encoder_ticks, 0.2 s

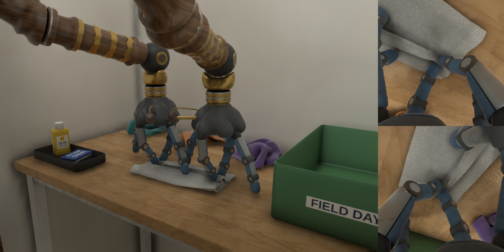R joints 4 -2 -16 78 -1 -75 28, 499 -153 27, 2 0 -100, 96 -28 2, 1, tips 0 -13 181, 116 0 177, -3 8 182, -115 0 177. L joints -58 6 37 70 -4 -74 6, 510 42 26, 2 0 -100, -96 28 -2, 2, tips 0 10 180, 115 0 177, 4 -11 180, -115 0 177. Torso joints 721. Base. Camera -181 -481 339, 83 50 -25, 52 -86 0
2098,2029,1868,2932,2039,1198,2364,1,0,-13,181,116,0,177,-3,8,182,-115,0,177,1391,2115,2472,2846,2002,1209,2112,2,0,10,180,115,0,177,4,-11,180,-115,0,177,721,0,0,2048

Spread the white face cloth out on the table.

2098,2032,1868,2927,2040,1198,2361,0,0,-4,176,120,0,175,0,-3,175,-119,0,175,1397,2122,2474,2839,2000,1208,2104,0,0,4,176,120,0,175,0,-1,174,-119,0,175,721,0,0,2048
